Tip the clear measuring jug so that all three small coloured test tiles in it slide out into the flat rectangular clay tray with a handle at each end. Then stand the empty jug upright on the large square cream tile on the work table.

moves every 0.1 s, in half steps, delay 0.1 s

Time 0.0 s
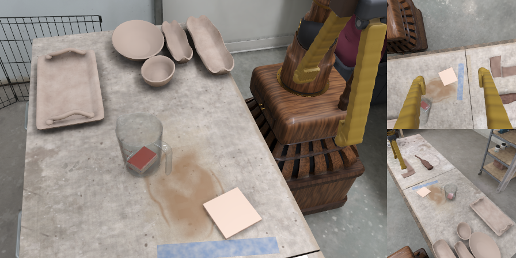C547 R561615368500600500524500403140

hold
R494500502501494497500
R485500505502486495500
R475502507503478490500
R467506510503470490500
R464510511505466490500
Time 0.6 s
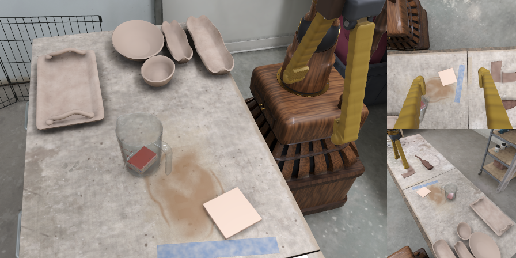C547 R556615370506600502539500408140

R462512513507466489500
R464514511507466489500
R464516511509466488500
R466518512509466490500
R466522512510468492500
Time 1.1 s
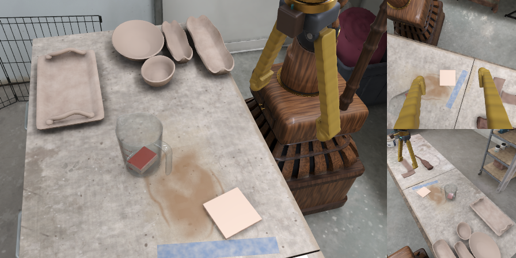C547 R547619372514599510564499423140

R466524512510468492500
R465524510510466492500
R467524510513466493500
R468524511513466493500
R466528512513466495500
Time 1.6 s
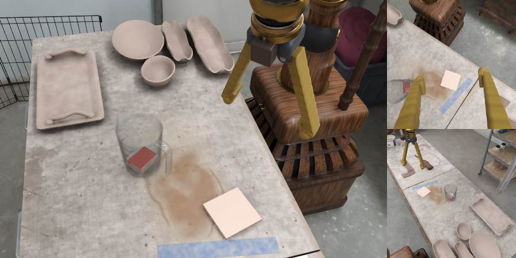C547 R538626376516596525586499449140

R466528512511466496500
R468530511513466495500
R469528513514466497500
R470532511514466497500
R470530511513466500500
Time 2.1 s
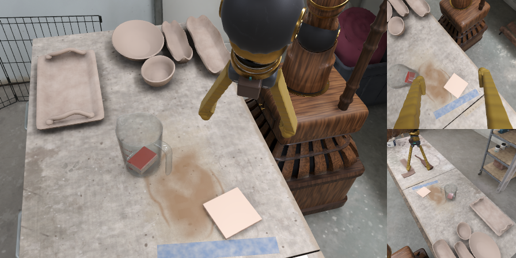C547 R529634379510591540598499478140

R467532510513466500500
R468532511513466500500
R468534511513466502500
R468536511514466503500
R470536511514464503500
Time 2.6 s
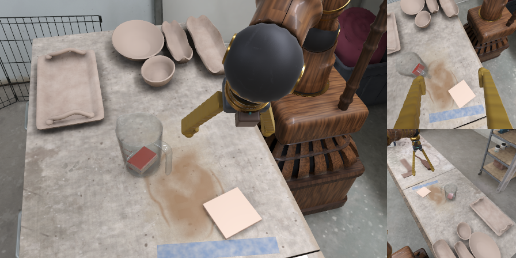C547 R520643382496586551600500509140

R470536511512464504500
R467536510512466504500
R466538512512466504500
R468540511513466506500
R468542511511466507500
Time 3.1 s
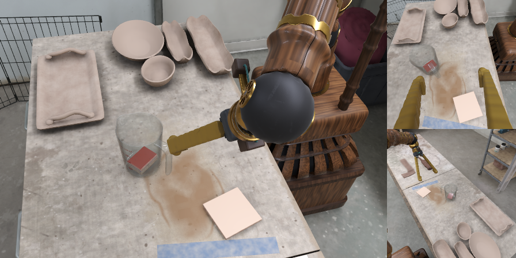C547 R511654385476579557592499540140

R466542512509464507500
R464542513510464509500
R466544512510466509500
R467548514510466509500
R467546514507468508500
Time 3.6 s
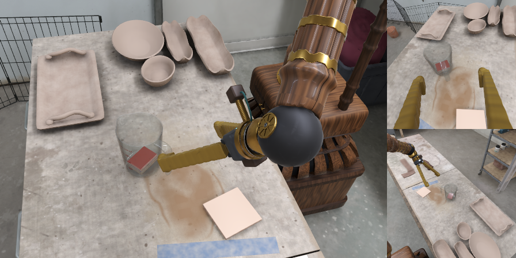C547 R502666388453571553574499567140

R469544513505472507500
R471540515505478507500
R476538515502482506500
R483526510501488504500
R493510505501494502500
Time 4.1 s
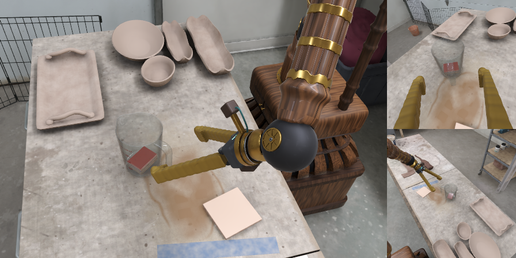C547 R495676392440566546561500580140

hold
hold
R497502503
R484518514
R471534525
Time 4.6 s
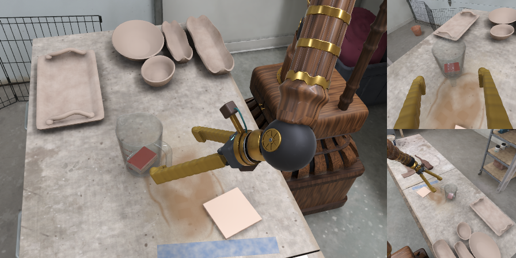C547 R493678393440566545560500580140

R459546534
R451552536
R448556540
R450556539
R451552536
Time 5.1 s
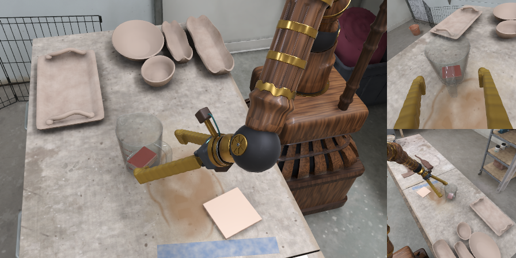C547 R482691402440566546560499580140

R455548535
R461542529
R468532524
R476524517
R485518512
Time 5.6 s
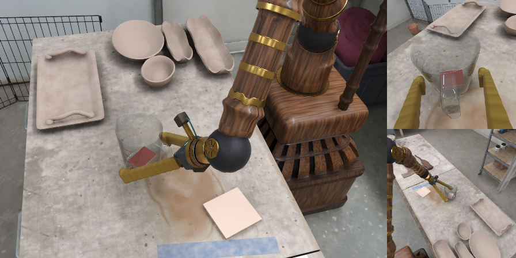C547 R472702410440566546560500580140

R492510507
hold
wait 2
R500498500500500500460
R500498500500500500460
R500500500500500500460
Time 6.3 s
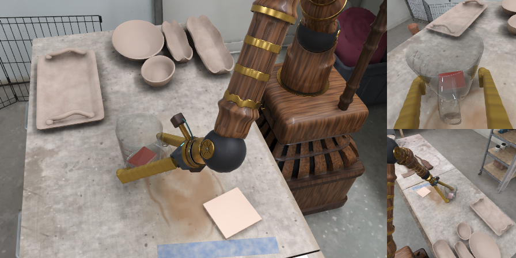C547 R470704411440566545560500580140

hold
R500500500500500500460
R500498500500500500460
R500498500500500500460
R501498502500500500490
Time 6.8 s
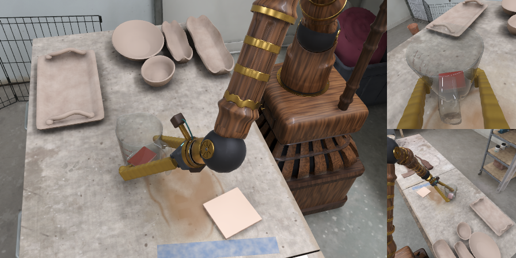C547 R470704411440566545560500580116

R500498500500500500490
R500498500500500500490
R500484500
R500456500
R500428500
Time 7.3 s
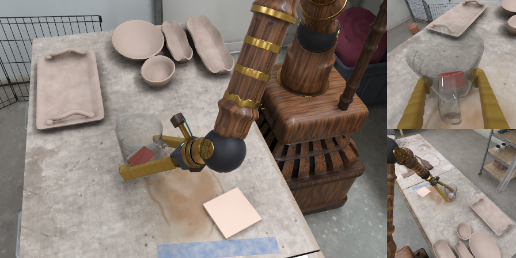C547 R470703411440565546560500580115

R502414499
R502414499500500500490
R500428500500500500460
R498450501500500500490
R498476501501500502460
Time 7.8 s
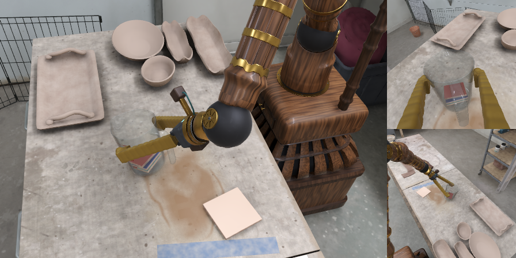C547 R470683411440566545560500580117

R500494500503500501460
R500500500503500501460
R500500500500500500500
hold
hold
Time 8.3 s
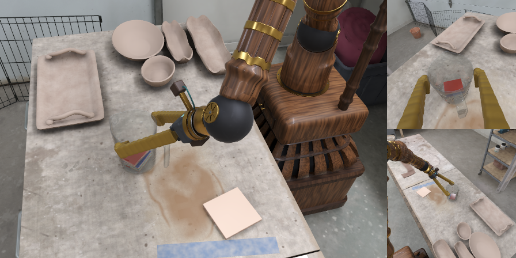C547 R470680411439566545560500580117

hold
hold
R501500502500500500523
hold
hold
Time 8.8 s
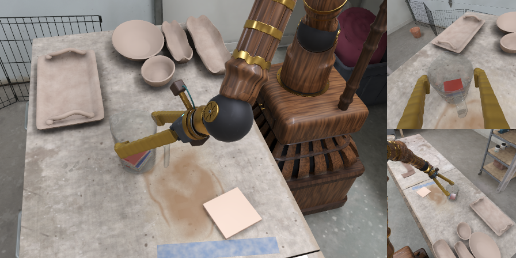C547 R470680411439566545560500580124

hold
hold
hold
R498510501500498500500
R494530502500492500500
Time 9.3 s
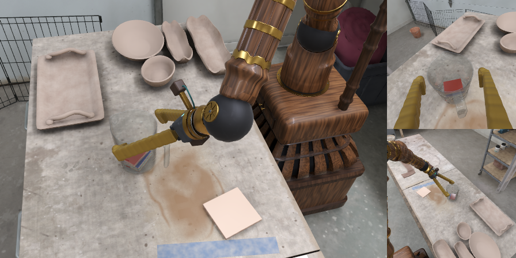C547 R470680411439566545559500580140

R491546503500484500500
R491552505500476500500
R491554505500478500500
R491556505498486501500
R491554505
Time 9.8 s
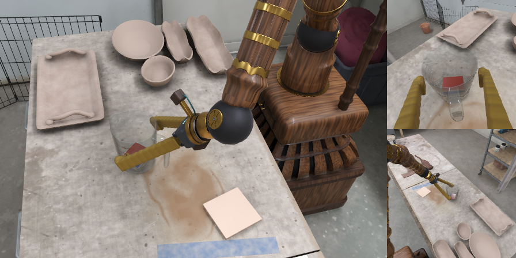C547 R468693412433565536547499589140

R494546506
R495536504
R495526504
R497516503
hold
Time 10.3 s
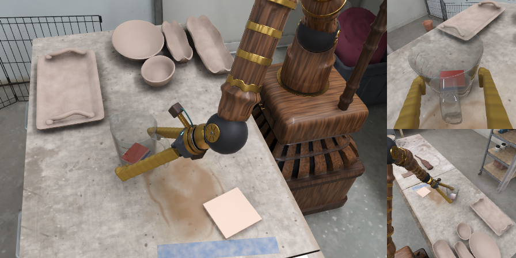C547 R466704413433565534545500589140

hold
hold
R500500500500500500460
R500500500500500500460
R500500500500500500460
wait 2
R500498500500500500460
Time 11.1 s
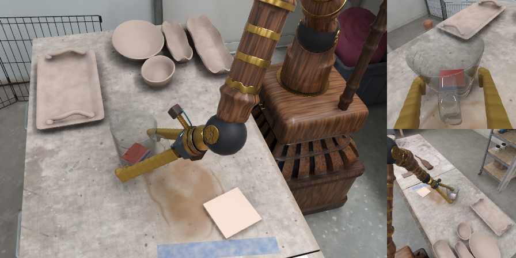C547 R466704413433565534545500589133

R500498500500500500460
R500498500500500500460
R500500500500500500490
R500500500500500500490
R500484500500500500490
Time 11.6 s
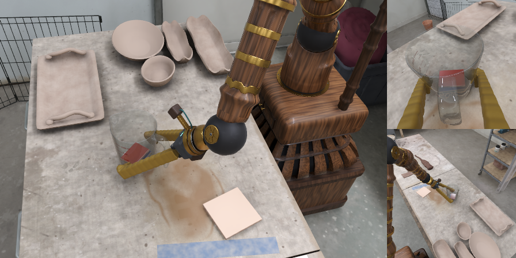C547 R466704413433565534545500589115

R500456500
R500430500
R500414500
R500414500
R500424500
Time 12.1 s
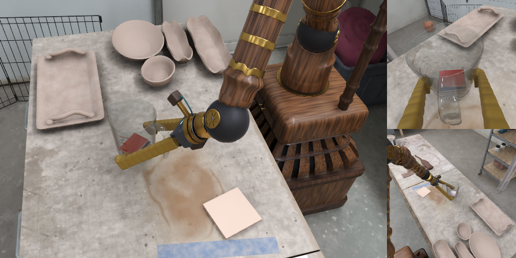C547 R466689413433566534545500589115

R500448500
R500476500
R500492500
hold
hold
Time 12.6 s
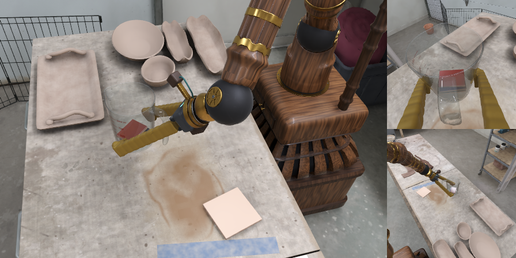C547 R466680413433565534545500589115

R475494520500512500500
R448486540500524500500
R428476553500532500500
R419470559501536502500
R416476562501538502500
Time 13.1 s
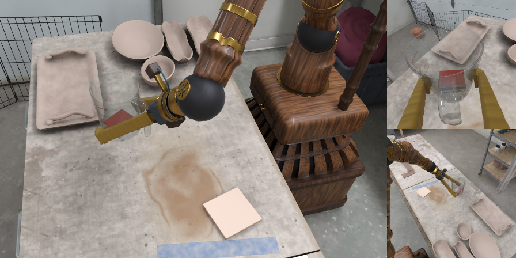C547 R454677422440566545561500579115

R418484563498538501500
R422494562495536498500
R425498557492534494500
R431500550487532492500
R441498542480528490500
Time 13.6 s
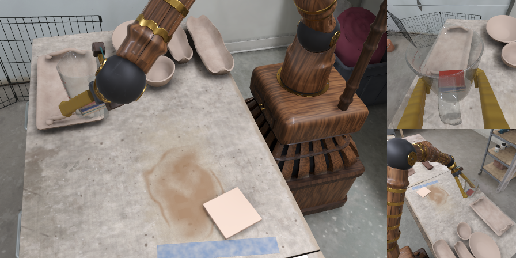C547 R431675439464573558586501552115

R456498531474520488500
R471498521469512485500
R486500509467504484500
R496500501464500483500
R501498497464500483500
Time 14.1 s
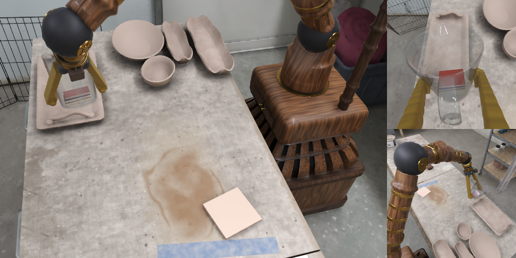C547 R424675444480589542591500542115

R501496497464500483500
R503498497464500483500
R503500497464500483500
R503502497464500483500
R501504497464500483500
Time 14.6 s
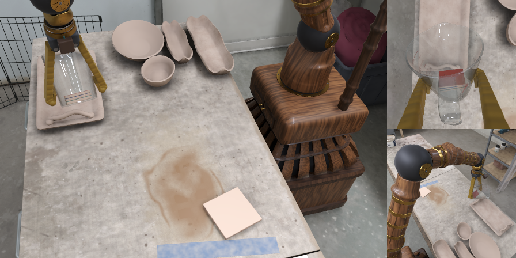C547 R425676443495599511591500542115

R501506497464500483500
R503506497464500483500
R504504499464500481500
R504504499464500481500
R501502497464500483500
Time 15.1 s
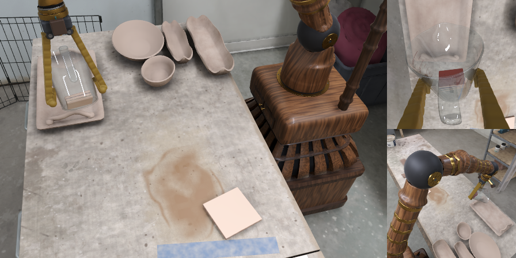C547 R425678442513596475591499542115

R500502500466500482500
R498504507466500482500
R498506511466498482500
R496506512467498484500
R494504513471500485500
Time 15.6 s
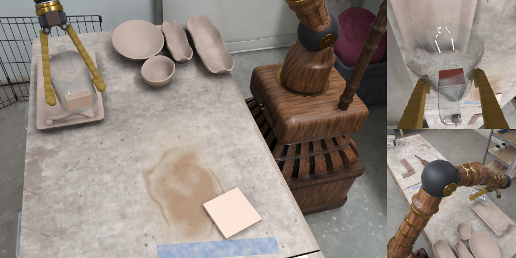C547 R424679444526581448590498543115

R495500515476500487500
R495500515479500488500
R494498513479500488500
R494496513480500490500
R494494513482500492500
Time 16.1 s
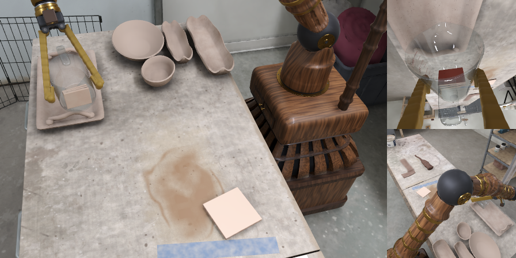C547 R423679447534566433590498543115

R493490515482500492500
R493490515481500490500
R493490515481500490500
R493486517480498490500
R492484520480498490500
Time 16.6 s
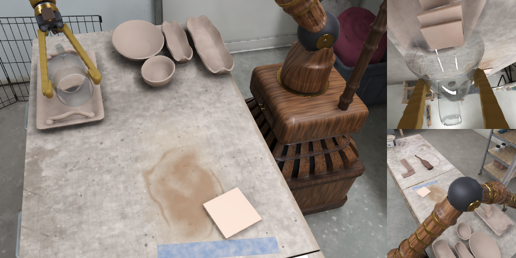C547 R421676451539550423590498544115

R490482520479500488500
R488484521476500487500
R492486520477500489500
R493488515482500492500
R495494510490500495500
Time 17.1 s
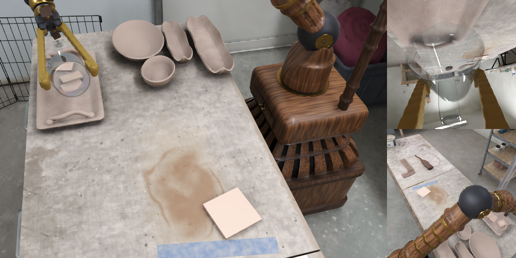C547 R418672457542531415590498544115

hold
R500498500499500498500
hold
hold
R513486489510500505500
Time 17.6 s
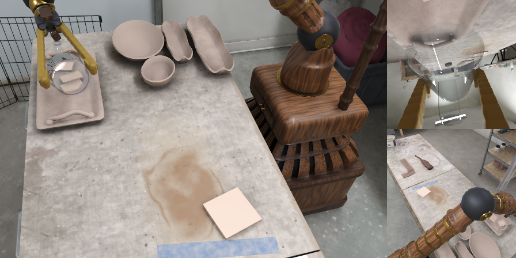C547 R418672457543529415590497544115

R529476479521500512500
R544474467531500516500
R552480462534500518500
R557486456536500519500
R557488458536500519500
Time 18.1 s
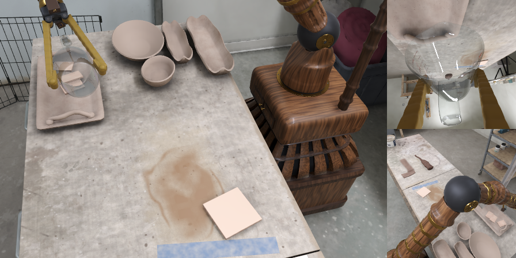C547 R429667448538554425590498543115

R559490456536500517500
R559494456536500517500
R557496458536500519500
R557496458536500519500
R559496458536498517500
